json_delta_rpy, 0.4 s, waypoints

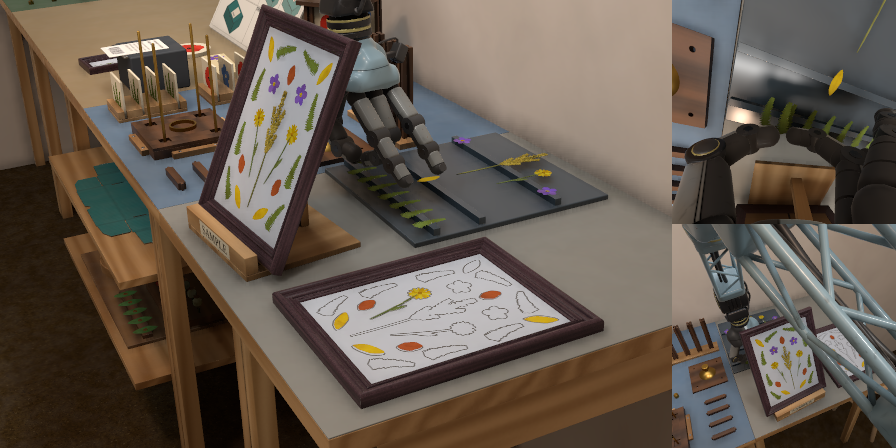R 716 161 43, 3 -10 -99, 33 -94 11, 7, tips 0 -18 157, 30 118 163, 0 13 160, -30 117 163. Camera 252 -1013 560, 30 85 -44, 93 -36 -4

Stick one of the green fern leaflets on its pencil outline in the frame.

{"arm": {"position": {"x": 7.7, "y": -156.6, "z": 16.3}, "rotation": {"roll": 4.8, "pitch": 1.8, "yaw": 26.4}, "grip": 0.04, "thumb": {"thumb_x": 0.0, "thumb_y": 0.6, "thumb_z": -0.2}, "index": {"index_x": 0.0, "index_y": 0.2, "index_z": 0.0}, "middle": {"middle_x": 0.0, "middle_y": -0.3, "middle_z": -0.4}, "ring": {"ring_x": 0.0, "ring_y": 2.3, "ring_z": -2.7}}}
